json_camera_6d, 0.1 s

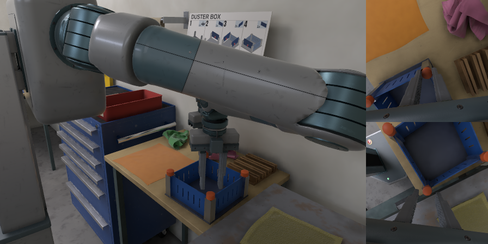R 82 180 777, -1 93 36, 100 -2 8, 41. L 86 117 1027, 0 93 36, 90 -15 40, 25. Base. Camera 1428, 1 -93 -36
{"right": {"position": [0.082, 0.180, 0.777], "rotation": [-0.086, -0.355, 0.931, 0.996, -0.020, 0.084], "gripper": 0.041}, "left": {"position": [0.086, 0.117, 1.027], "rotation": [-0.426, -0.323, 0.845, 0.905, -0.150, 0.399], "gripper": 0.025}, "base": [0.000, 0.000, 0.000]}

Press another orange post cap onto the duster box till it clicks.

{"right": {"position": [0.082, 0.180, 0.777], "rotation": [-0.085, -0.355, 0.931, 0.996, -0.021, 0.083], "gripper": 0.041}, "left": {"position": [0.085, 0.122, 1.029], "rotation": [-0.426, -0.323, 0.845, 0.905, -0.151, 0.398], "gripper": 0.015}, "base": [0.000, 0.000, 0.000]}
